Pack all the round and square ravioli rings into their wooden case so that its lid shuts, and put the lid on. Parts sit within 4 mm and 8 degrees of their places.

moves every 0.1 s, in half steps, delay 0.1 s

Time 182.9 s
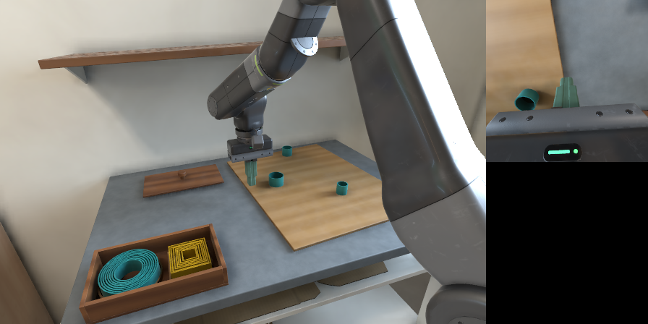C525 R505594421500600500404500471000e531482351

R571500575
R558502560
R539506538
R520510520
R506510505
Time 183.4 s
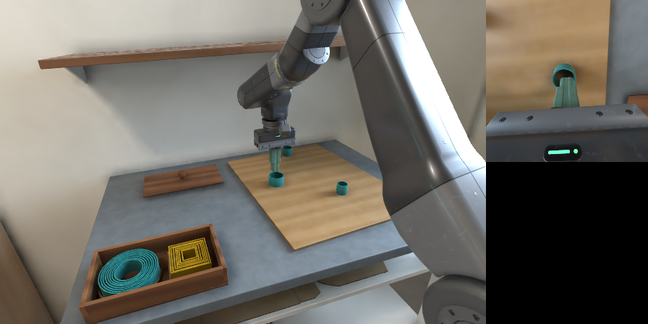C525 R520595437500600500404500471000e536486361

R501504498502500501500
hold
R501498498
hold
hold
hold
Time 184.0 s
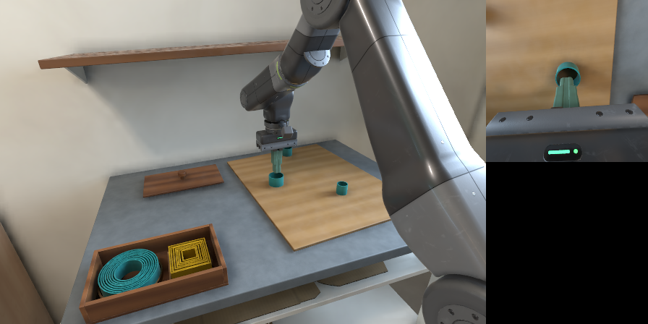C525 R520596437500600500404500471000e536487361

R500498497
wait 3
R500508497
R500518497
R500524497
R501526498
R501522498
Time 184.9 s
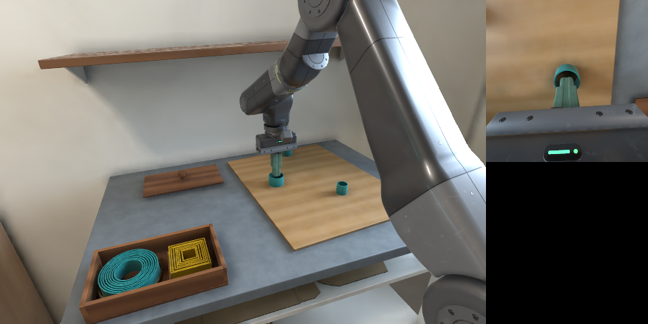C525 R520600437500600500404500471000e535488363

R501516498
R501508498
hold
R501500498
hold
R501498498500500500521
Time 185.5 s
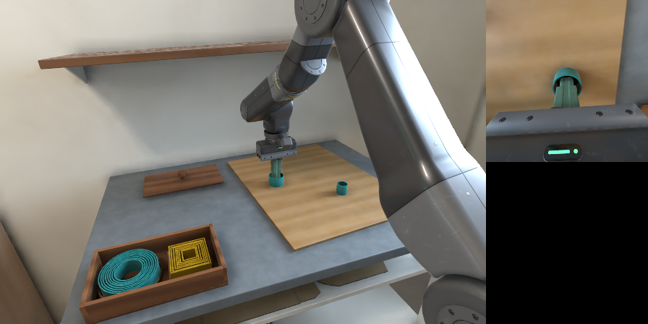C525 R520603437500600500404500471000e535489364

hold
hold
hold
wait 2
R500498497
R500486497
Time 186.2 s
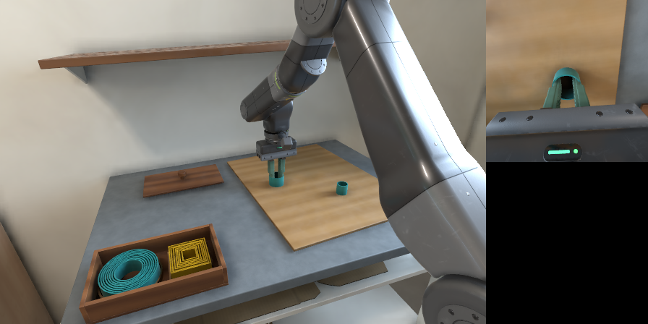C525 R520603437500600500404500471019e535489363

R500470497
R500450497
R493442492
R479456475
R463478456
